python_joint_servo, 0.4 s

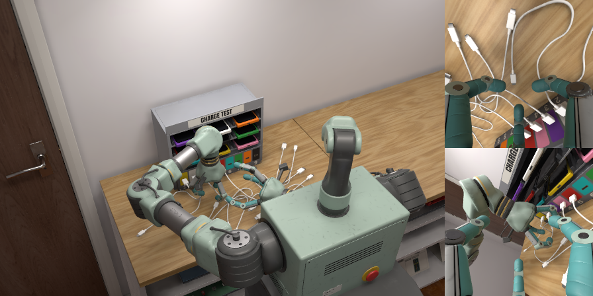R joints 39 31 -82 138 -16 -74 -88, 436 29 171, 82 57 0, 0 0 -100, 110, tips 0 -63 147, 55 32 146, -54 31 146. L joints 76 22 -82 89 114 -113 -5, 526 85 54, 0 0 -100, 30 95 0, 47, tips 0 32 132, 28 -16 132, -27 -16 133. Torso joints 393. Base. Camera -544 495 1253, 69 -30 -66, -42 -91 -3
right.servo_j([0.675, 0.540, -1.430, 2.406, -0.272, -1.292, -1.540])
right.gripper.move(0.110)
right.move_thumb(0.000, -0.063, 0.147)
right.move_index(0.055, 0.032, 0.146)
right.move_middle(-0.054, 0.031, 0.146)
left.servo_j([1.327, 0.383, -1.426, 1.550, 1.991, -1.979, -0.081])
left.gripper.move(0.047)
left.move_thumb(0.000, 0.032, 0.132)
left.move_index(0.028, -0.016, 0.132)
left.move_middle(-0.027, -0.016, 0.133)
torso.move(0.393)
base.move(0.000, 0.000, 0.000)

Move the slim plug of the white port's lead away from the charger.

right.servo_j([0.674, 0.570, -1.427, 2.420, -0.278, -1.278, -1.533])
right.gripper.move(0.093)
right.move_thumb(0.000, -0.053, 0.146)
right.move_index(0.044, 0.025, 0.146)
right.move_middle(-0.043, 0.025, 0.146)
left.servo_j([1.328, 0.370, -1.432, 1.556, 1.981, -1.969, -0.046])
left.move_thumb(0.000, 0.031, 0.132)
left.move_index(0.028, -0.015, 0.132)
